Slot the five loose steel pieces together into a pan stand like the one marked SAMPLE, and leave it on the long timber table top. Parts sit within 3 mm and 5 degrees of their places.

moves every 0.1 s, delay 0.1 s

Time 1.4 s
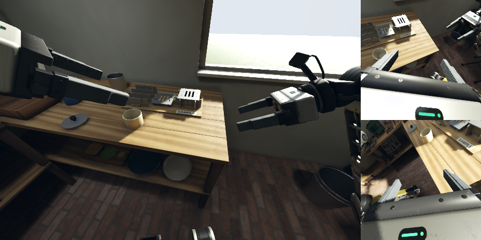C541 R540552313420556522542526587110e608578263 L469524303555561556569505427110e385538267 E493541

B501500522
R499500500 L499500500 B501500537
B501500550
R499500500 B501500559
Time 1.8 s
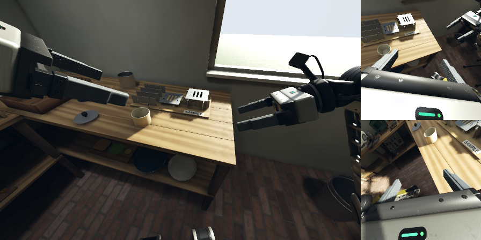C541 R540552313420556522542526587110e608578263 L469524303555561556569505428110e384538267 E493541

B501500566
B501500570
L499500499 B502500570
B502500567
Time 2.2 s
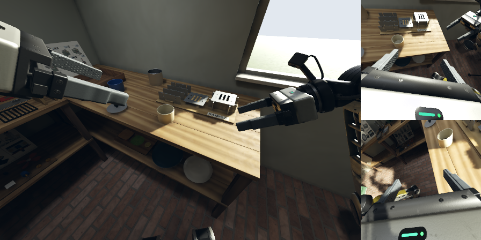C541 R540552313420556522542526587110e608578263 L469524302555561557569505428110e384538266 E493541

B501500561
L501500500 B501500552
B501500540
B501500527
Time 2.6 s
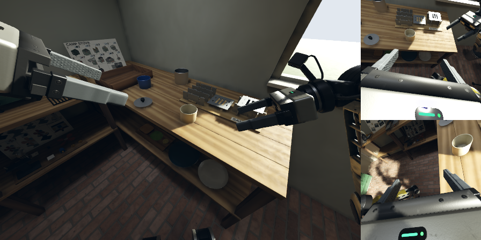C541 R540552313420556522542526587110e608578263 L469524302556561556569505427110e384538266 E493541

R501500500 B500500513
L501500500 B504500508
B511500517
B521501532
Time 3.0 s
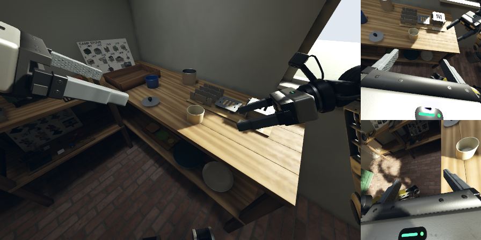C541 R540552313420556522542526587110e608578263 L469524302555561557569505427110e384538267 E493541

B529502546
B536502557
R499500501 L499500501 B541502565
B544502569
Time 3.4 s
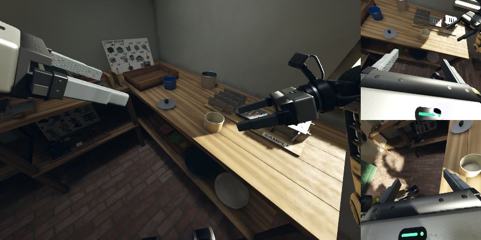C541 R540552313420556522542526587110e608578263 L469524302555561557569505428110e384538267 E493541

B544503570
B542503568
B538503562
L500500499 B533502553
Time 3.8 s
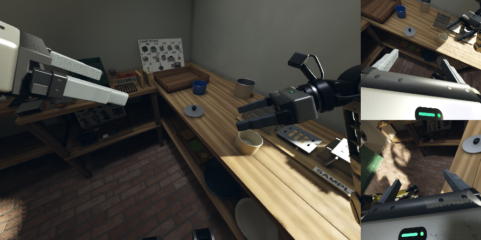C541 R540552313420556522542526587110e608578263 L469524303555561556569505427110e384538266 E493541

B526501542
B518500529
L501500499 B508500514
R502500498
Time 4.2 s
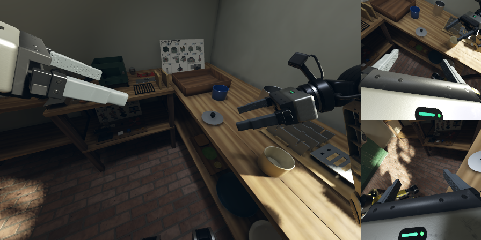C541 R540552313420556522542526587110e608578263 L469524302556561556569504427110e385538266 E493541

hold
L501500500
R499500501
hold
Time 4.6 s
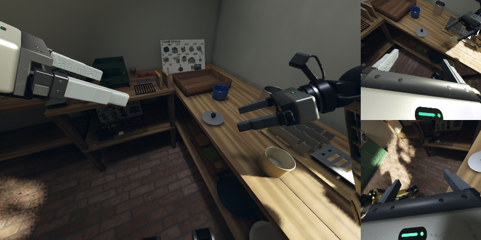C541 R540552313420556522542526587110e608578263 L469524302555561556569505427110e385538267 E493541

hold
hold
E488498
E463493
E429486
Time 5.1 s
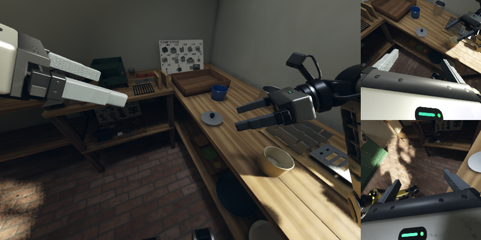C540 R536552315419556518537526589110e606578269 L465524301552561559572505431110e383539261 E490541

E400480
E382477
E381477
E396480
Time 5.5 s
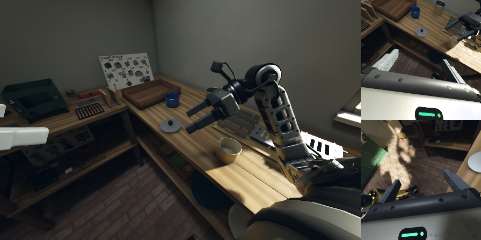C535 R493554320420556479493526596110e577580311 L437526276520561577596505471110e381541203 E463535

E427486
hold
hold
hold
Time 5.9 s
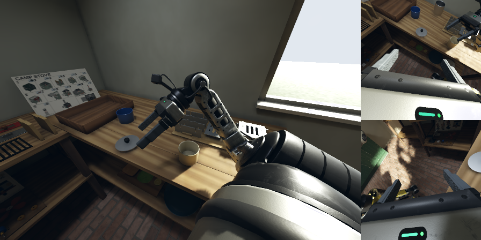C532 R471555315427556460469526592110e554581327 L427527258500561579600505496110e391542173 E449533

hold
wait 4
R499500500500499500500
R497500501500498500500
R494500503499497500500e499494505
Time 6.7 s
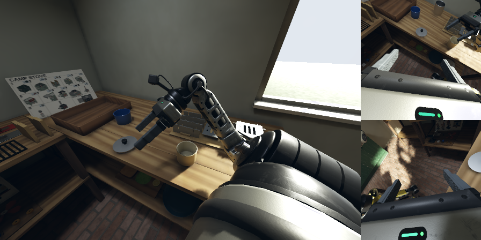C532 R470555315428556459468526591110e553581328 L427527257500561579600505496110e392542173 E449533

R492501504499495499500e500490508
R491501505499494499500e499488510
R489502508499494499500e498487511
R487504511498495499500e498485511
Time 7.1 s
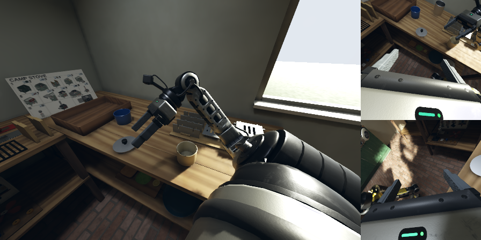C532 R466556317432556452461528588110e552576332 L427528257500561579600505496110e392542173 E449533

R486505514498495499500e500482512
R487506518498496499500e501480512
R487509523498498498500e500478512
R489511529499500498500e503476511
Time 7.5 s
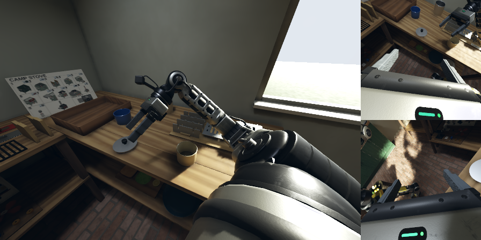C532 R460558324437556446456531584110e552567337 L427527257500561579600505497110e392542173 E449533

R491513536499503499500e505475510
R495515543500506499500e507475508
R500516550501508498500e507474507
R506516556502510499500e510474505
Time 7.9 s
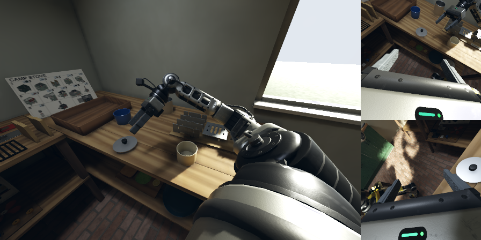C532 R457564341436557449461533586110e554556341 L427527257500561579600505496110e392542173 E449533

R514517561503513499500e513476502
R523516566504515499500e514477500
R531515568506517499500e515478499
R540513569507518499500e516481497
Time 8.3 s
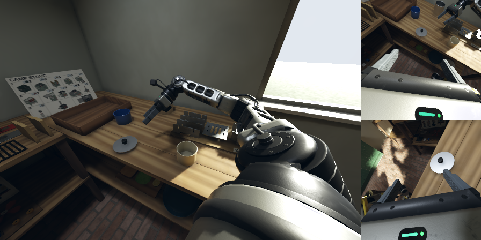C532 R465572369428560466480529593110e560546342 L427528257500561579600505496110e392542173 E449533

R548511567508518499500e516484496
R554510563508518499500e516483496
R557508557508518498500e516486494
R560506551509517497500e516490493
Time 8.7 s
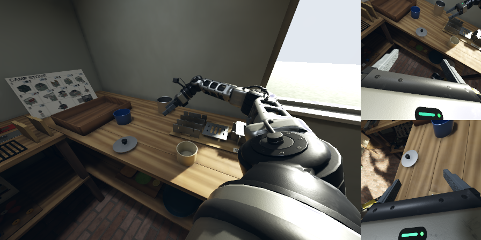C532 R487576398423563494507518598110e567539339 L427528257500561579600505496110e392542173 E449533

R559506543508515497500e514493493
R556504536507514497500e512494494
R550503528506512497500
R543502521505510498500
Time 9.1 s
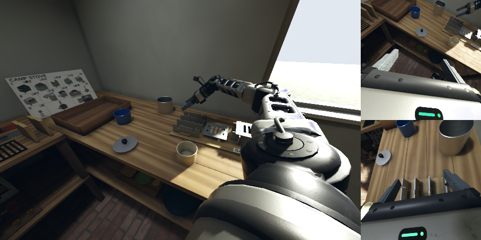C532 R512578416427566518529506595110e572537337 L427528257500561579600505496110e392542173 E449533

R534502516504508498500
R524502510503505498500
R513501505
hold
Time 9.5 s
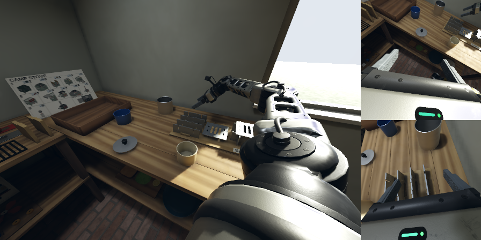C532 R526579422431566529539500592110e574536335 L427528257500561579600505496110e392542173 E449533

R499500500500500500500
hold
hold
hold
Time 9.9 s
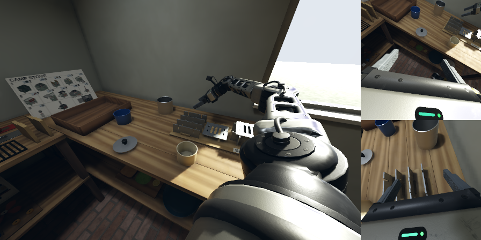C532 R526579423431566529539500592110e574536335 L427528257500561579600505496110e392542173 E449533

R500502500500500500460
R500509500500500500460
R500515500500500500460
R500517500500501500464
R500515500
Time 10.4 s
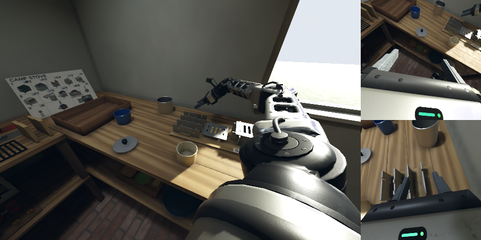C532 R526584423431566529539500592045e573537336 L427528257500561579600505496110e392542173 E449533

R500510500500500500500
R500507500
hold
R500501500
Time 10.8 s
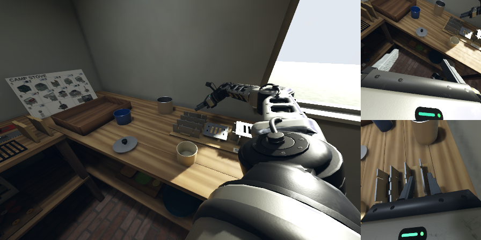C532 R526588423431566529539500592034e573538336 L427528257500561579600505496110e392542173 E449533

hold
hold
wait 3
R496512502
R492523504
